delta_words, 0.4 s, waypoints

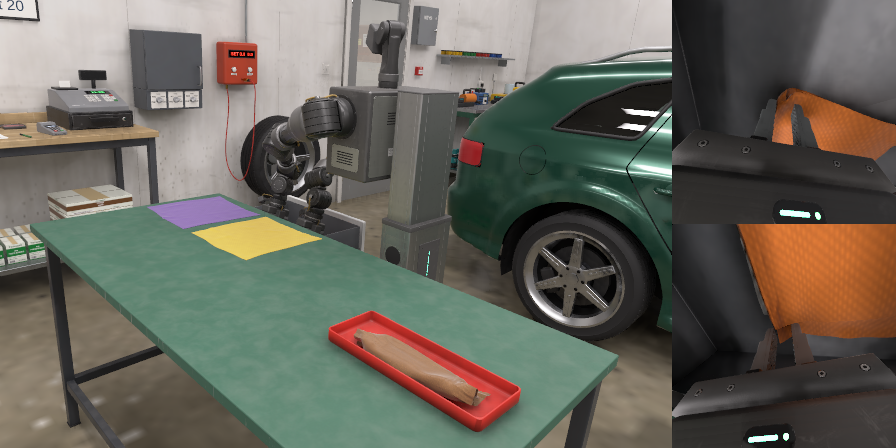R -90 717 1839, -26 94 -22, 68 34 65, 22. L -235 717 1990, -22 94 -26, 68 34 65, 22. Base. Camera 1389, 2 31 95, 100 -5 0

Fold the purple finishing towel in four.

R left 11 up 2 near 10 tipnear 3 tipleft 3 L left 11 up 3 near 10 tipnear 3 tipleft 3 B500500499
